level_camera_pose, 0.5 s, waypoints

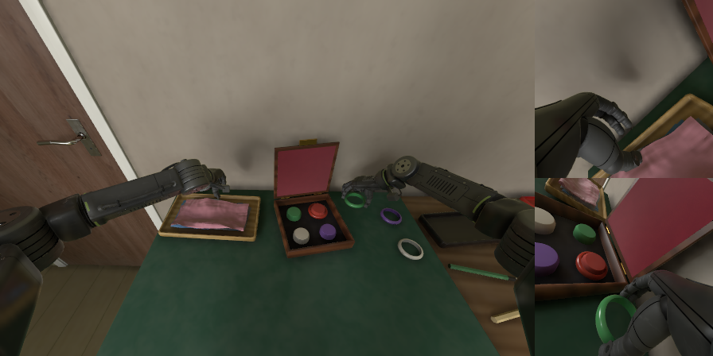R 307 533 490, -2 100 1, -78 -2 62, 63, tips 12 2 104, 20 77 106, 5 78 105, -8 35 48, -18 34 43. L -158 481 487, 1 99 14, -9 14 -99, 30, tips 13 -18 105, 20 -61 105, 5 -61 105, -8 -33 56, -18 -32 50. Base. Head 0 41. Camera 604, 0 66 75, 100 0 0
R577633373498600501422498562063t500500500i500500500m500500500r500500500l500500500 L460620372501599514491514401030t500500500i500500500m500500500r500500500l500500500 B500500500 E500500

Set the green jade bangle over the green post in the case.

R530634368498600501415498553048t500512500i499495500m500494499r500500501 Ll501500500
